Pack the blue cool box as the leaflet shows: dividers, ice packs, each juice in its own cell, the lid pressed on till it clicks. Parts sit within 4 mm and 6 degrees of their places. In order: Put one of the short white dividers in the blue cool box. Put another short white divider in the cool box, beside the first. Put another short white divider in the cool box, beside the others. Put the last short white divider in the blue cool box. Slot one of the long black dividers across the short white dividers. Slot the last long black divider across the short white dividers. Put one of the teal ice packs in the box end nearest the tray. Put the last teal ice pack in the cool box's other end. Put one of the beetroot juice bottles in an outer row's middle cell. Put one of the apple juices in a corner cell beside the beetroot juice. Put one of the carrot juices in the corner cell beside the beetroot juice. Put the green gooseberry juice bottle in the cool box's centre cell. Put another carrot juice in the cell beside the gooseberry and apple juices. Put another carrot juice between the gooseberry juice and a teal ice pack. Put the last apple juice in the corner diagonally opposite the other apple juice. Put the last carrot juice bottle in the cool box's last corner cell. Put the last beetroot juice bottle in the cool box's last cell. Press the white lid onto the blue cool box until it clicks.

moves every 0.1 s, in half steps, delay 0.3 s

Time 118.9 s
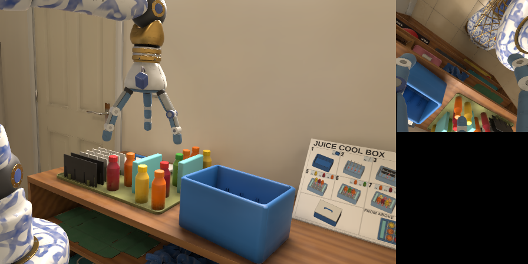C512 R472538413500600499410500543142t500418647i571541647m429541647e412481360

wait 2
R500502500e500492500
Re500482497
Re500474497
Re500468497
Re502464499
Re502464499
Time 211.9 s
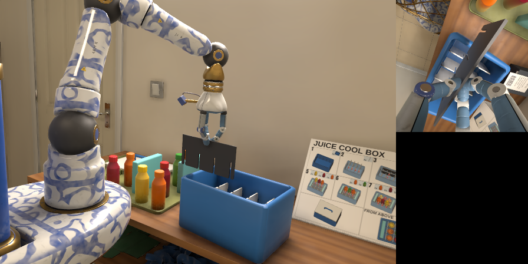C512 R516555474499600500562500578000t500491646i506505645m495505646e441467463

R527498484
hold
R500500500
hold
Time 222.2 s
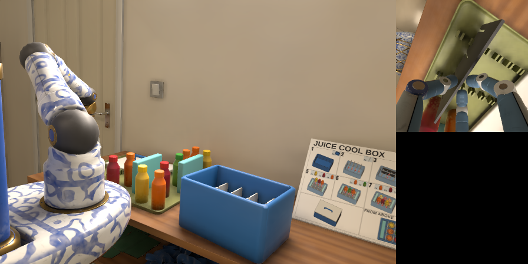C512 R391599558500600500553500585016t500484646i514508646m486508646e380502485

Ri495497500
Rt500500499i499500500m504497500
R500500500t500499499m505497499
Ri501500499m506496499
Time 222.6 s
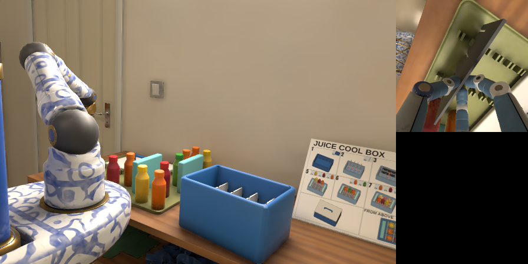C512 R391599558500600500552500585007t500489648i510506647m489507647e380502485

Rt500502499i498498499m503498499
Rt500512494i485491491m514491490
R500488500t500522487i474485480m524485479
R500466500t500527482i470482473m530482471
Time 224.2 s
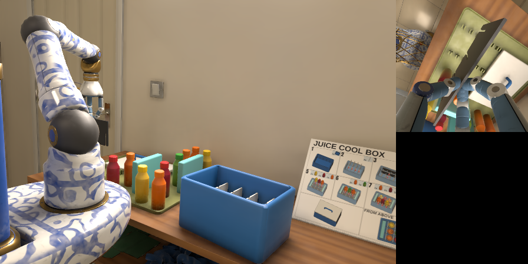C512 R401556553500600501553500585000t500490645i505504645m495504645e390482472

R596500449499502499500e530472476
R595500450499504499500e534472477
R595500450e538476479
R595500450499502499500e538478479
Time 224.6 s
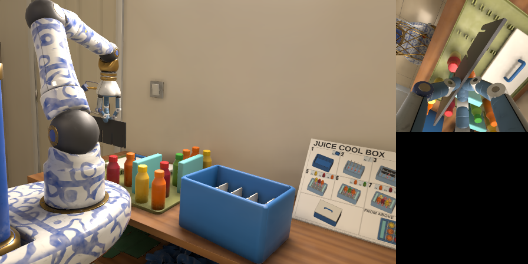C512 R421555541499600500554500584000t500490645i505504645m495504645e397474465

R595498450499502499500e538480481
R593498449499502499500e537482486
R595500450499504499500e535486487
R595500450e535488490
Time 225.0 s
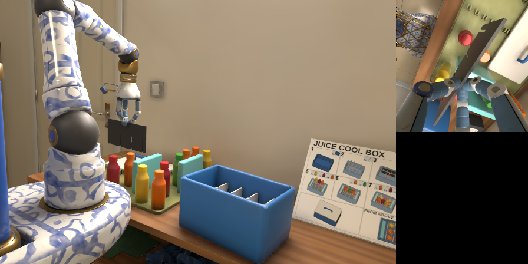C512 R442555530499600500556500583000t500490645i505504645m495504645e406468460

R593498452500502497500e534490494
R593498449500502497500e533494498
R593498449499504499500
R595498450
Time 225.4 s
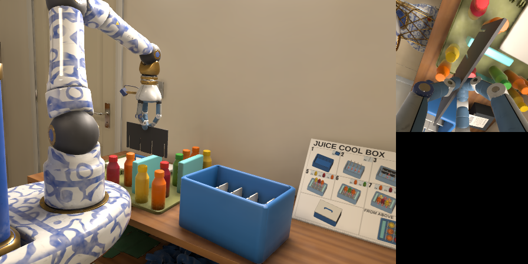C512 R463555519500600500557500582000t500490645i505504645m495504645e415465458

R593500452
R592500450499502499500
R592498450e533510527
R592498450500502497500e537512531
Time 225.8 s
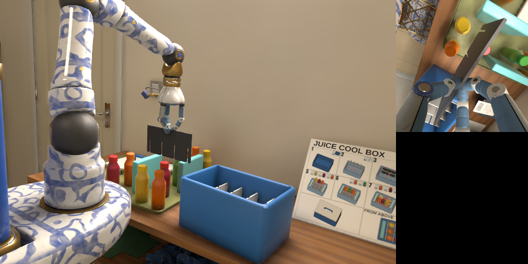C512 R483555507499600500559500581000t500490645i505504645m495504645e423465460

R593498452500504497500e544514530
R593500449e552518530
R593500449e558520527
R593498449501502499500e562522525
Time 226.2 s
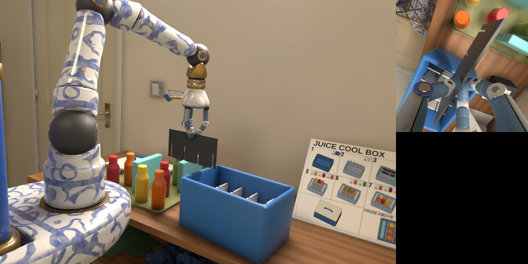C512 R504555496499600500561500579000t500490645i505504645m495504645e432468466

R593498449500504497500
R590500452
R582500457499502499500
R564500464
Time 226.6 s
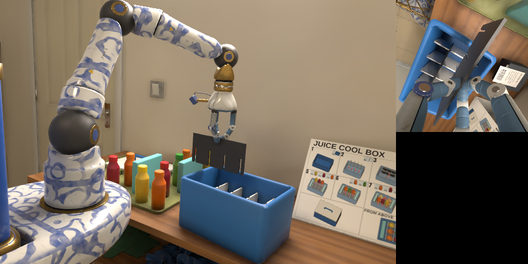C512 R524555484499600500562500578000t500490645i505504645m495504645e446473472

R538500479501502499500
R514498491
hold
hold
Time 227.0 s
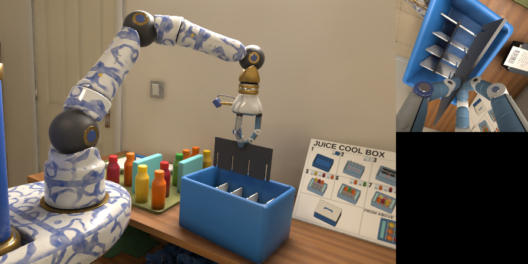C512 R538555476499600500563501578000t500490645i505504645m495504645e459478473

hold
hold
hold
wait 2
R503526500
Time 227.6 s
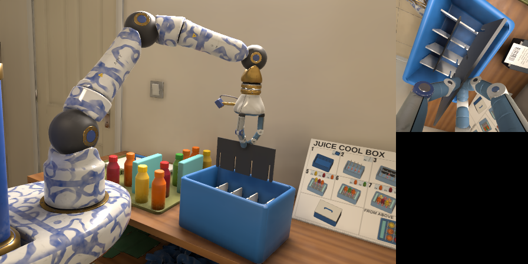C512 R539555476500600500563500577000t500490645i505504645m495504645e458478473

R504552499500500503500
R504562499e518522518
R501562499e513522518
R500546500e509514511
R500530500e506508506
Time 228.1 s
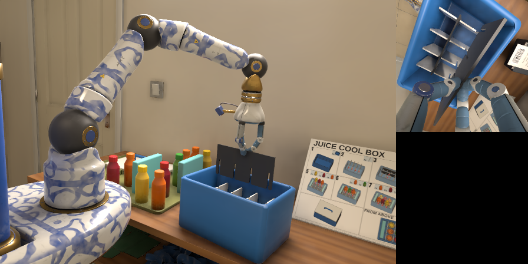C512 R539564476498600500563501577000t500490645i505504645m495504645e461481475

R499532499e507508507
R500540500e510512510
R500546500e513514510
R500546500e511516508
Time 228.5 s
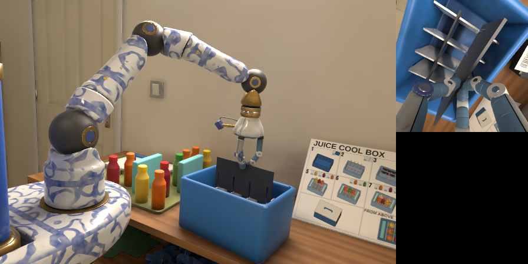C512 R539573476498600500563501577000t500490645i505504645m495504645e463484477

R500534500e509514508
R500524500
R499522499
R499522499
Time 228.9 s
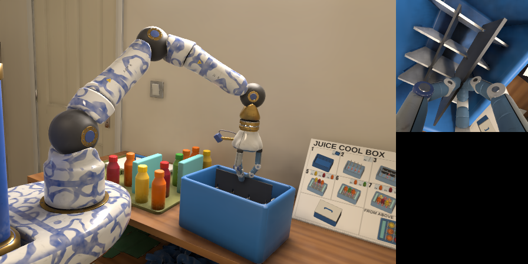C512 R539583476498600500563501577000t500490645i505504645m495504645e466487479

R500512500
hold
hold
R500514500
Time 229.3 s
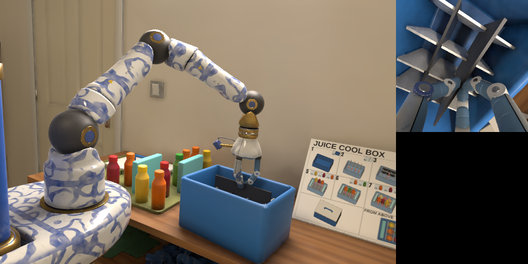C512 R539587476498600500563501578000t500490645i505504645m495504645e467489480

R500530500
R500532500
R500526500
R499520499
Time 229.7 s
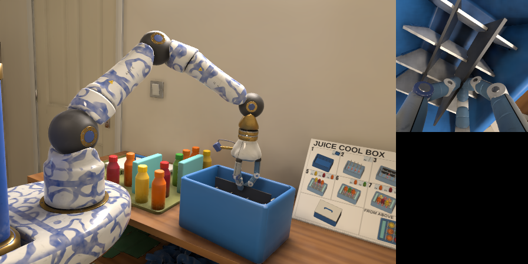C512 R539591476498600500563501577000t500490645i505504645m495504645e468490481

R500514500t500519488i478487482m523486481
R500506500t500507497i492495495m508495495
Rt500499500i501500500m499500500
Rt500499500i501500500m499500500
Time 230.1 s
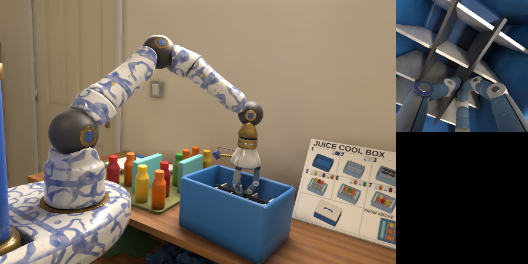C512 R539596476498600500563501578000t500490645i505504645m495504645e470492482

Rt500499499i501500499m499500499
Rt500499499i501501499m499500499
Rt500498499i502501499m498501499
Ri501500500
Ri501500500m498501500
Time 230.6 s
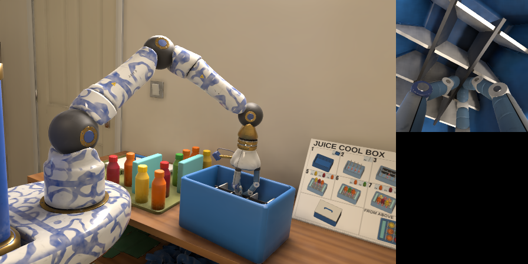C512 R539596476499600500563501578005t500487646i508506645m493506646e470492482

Rt500501500
R500498500t500498501i504502501m495502501
R500494500t500497501i506503501m494503501
R500490500t500496501i506503502m494502501
hold
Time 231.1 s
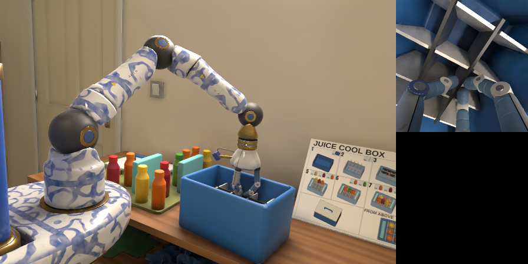C512 R539596476499600500563501577008t500486645i509506645m491507645e470492482

hold
Rt500499500i502500500
Ri501500500
R500496500
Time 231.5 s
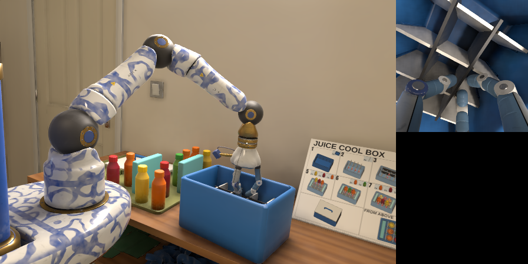C512 R539594476499600500563501577020t500482646i515509647m484509647e469491481

R500478500
R500458500
R499434501e479476490
R496422504500498500500t500497500i503502500m497502500e473474490
R487438521500486500500t500492500i508504500m492505500
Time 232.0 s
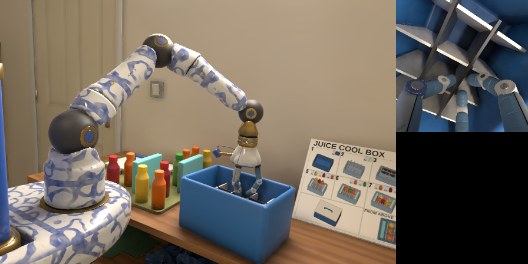C512 R539591476499600500563501577021t500481646i516509646m484509647e468489480

R476464541500472500500t500487500i512507500m488507500
R470484552500466500500t500487500i511507500m489507500
R468492555500466500500t500492500
R468496555500466500500i504502500m496502500
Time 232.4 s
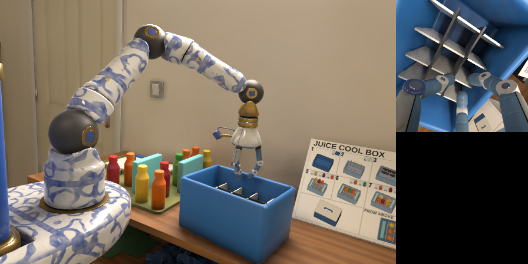C512 R537577479499600500557500582032t500475646i521512646m479512647e461484478

R469496554500464500500
R468496555501464501500
R468496555501466501500e480500511
R468496555500466500500
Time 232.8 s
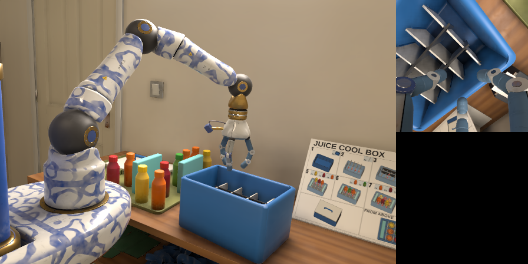C512 R531575492499600500533500594053t500465647i530517646m470517647e456481479

R469496554500464500500
R469496554500464500500
R468496555500466500500
R468494555501466499500
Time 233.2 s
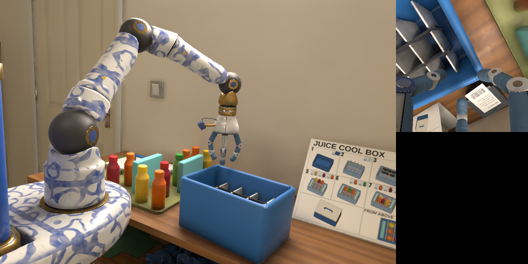C512 R523575504499600500506500600054t500465647i530517646m470517647e452481481

R469496554501464499500
R469496554501466501500
R469496554500466500500
R469496554500464500500
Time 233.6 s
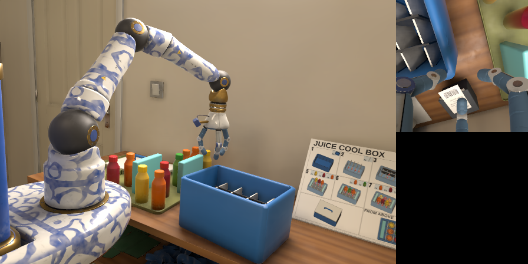C512 R517574516500600500479500598054t500465647i530517646m470517647e448481482

R468496555500464500500e489510517
R469496554500466500500e489512517
R468496555503466500500e492512514
R468496555503464500500
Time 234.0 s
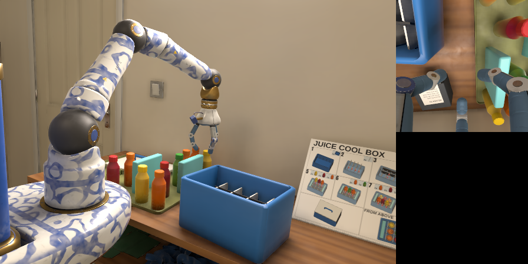C512 R510573528500600499453500588054t500465647i530517646m470517647e447483485

R469496554500466500500
R469496554500466500500
R469496551500466500500
R476496541501474499500
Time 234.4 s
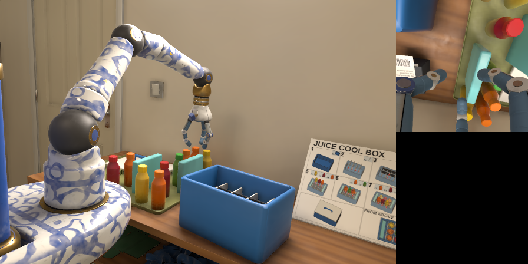C512 R503572541500600500431500572054t500465647i530517646m470517647e445486489

R483498531503482500500
R490498516501490501500
R496498504500496500500
R500500500
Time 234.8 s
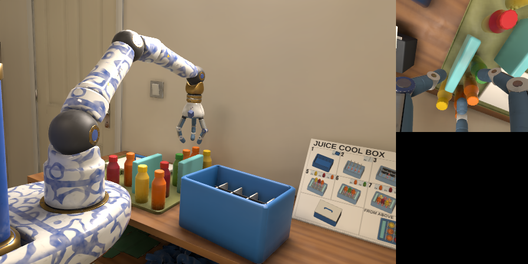C512 R497571551500600500417500555054t500465646i530517646m470517647e445489492

hold
hold
hold
R501522499
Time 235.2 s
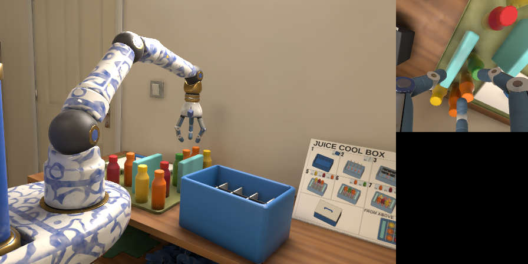C512 R496571553500600500415500552054t500465647i530517646m470517647e445490492

R504546499
R504562499
R504566499
R503558497
R501548499m501500500e499518513
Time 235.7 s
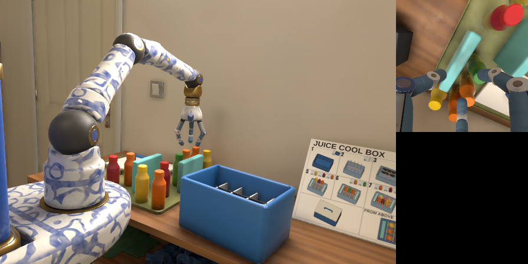C512 R497578552500600500415500552054t500465646i530517646m470517647e446492494

R500538500t500504499i495497499m505497499
R500534500t500502500i498499500m502499500
R503520497t500507500i494497500m506497500
Rt500511500i491495500m509495500
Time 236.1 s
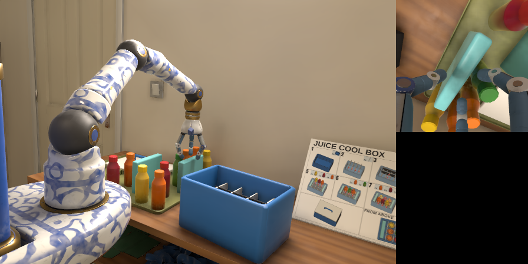C512 R497591552500600500415500552053t500465646i530517646m470517647e447497497

Rt500507498i490494497m510494497
Rt500516493i478487489m522487489
Rt500525487i470482480m530481480
Rt500526486i476483483m524483483
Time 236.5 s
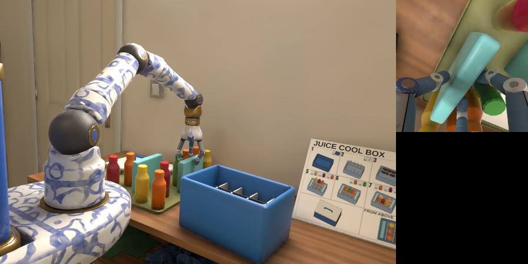C512 R497594552500600500415500552037t500474647i523514647m477514647e447498497

Rt500530484i486483489m515483488
Ri492483493m509482492
Rt500528486i493481492m509481491
R501498499m508480491
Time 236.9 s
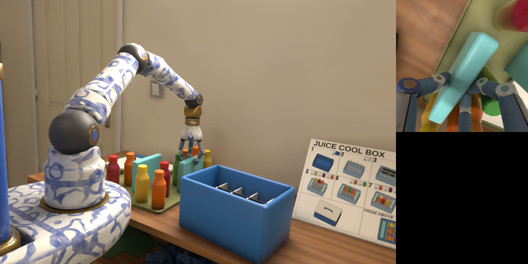C512 R497594552500600500415500552018t500474646i506511640m493511640e447498497

Rt500527486i495481492m506480491
R503498497i497481494m504481493
Rt500527487i498481495m503481494
Ri500481495m501481494
Rt500526487i501481495m500481494
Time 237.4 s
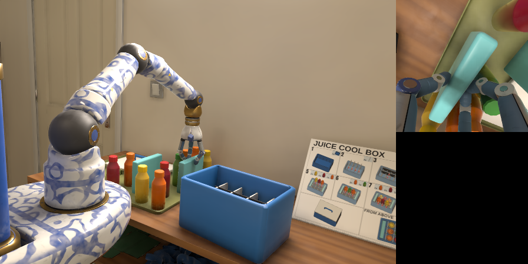C512 R498594552500600500415500552018t500473646i507510641m493510641e447497497

Rt500526487i503482496m498481495
R500490500t500525488i505483497m496482496
R500476500i506483498m496483497
R500464500i505483498
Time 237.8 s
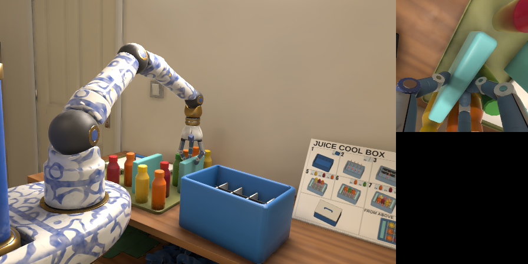C512 R498594552500600500415500552018t500472646i507509641m492509642e447497497

R499458499t500527487i504483497m497482496
R499440499
R500420500t500526488m497483497
R500404500i505484497m496484497
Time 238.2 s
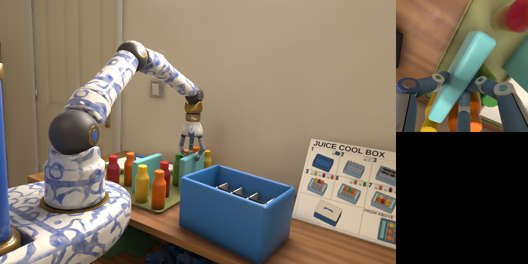C512 R498588552500600500415500552019t500472646i508509642m492509642e447495496

R500398500e493476482
R500396494e494478483
R501398487t500525488i506485498m495485497e499476479
R510416465500502500500
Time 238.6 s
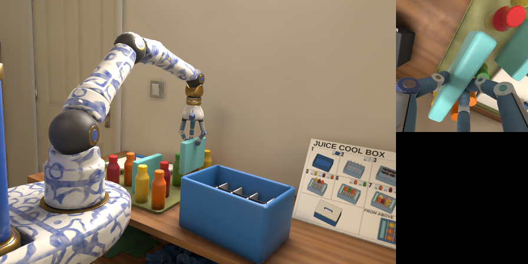C512 R498568552500600500415500552019t500472647i508509642m492509642e446489491

R517448432500504500500
R519474407499506501500i505485498
R521488400499506501500t500526487m496484497
R522494398500506500500
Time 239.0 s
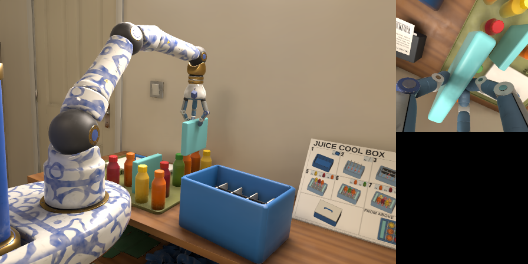C512 R500551544500600500416500554019t500472646i509509642m491509642e444481483

R522494398499506499500
R522494398497506500500
R522494398497506500500
R524496400497506500500e494478452
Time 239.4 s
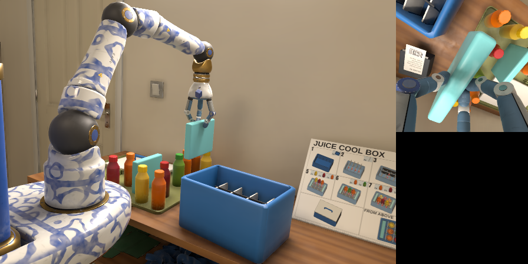C512 R504550521500600501418500558019t500472646i508509642m491509642e443471469

R522494401497506500500e494482455
R518494414499504499500e496484459
R515496431500504500500
R510496456
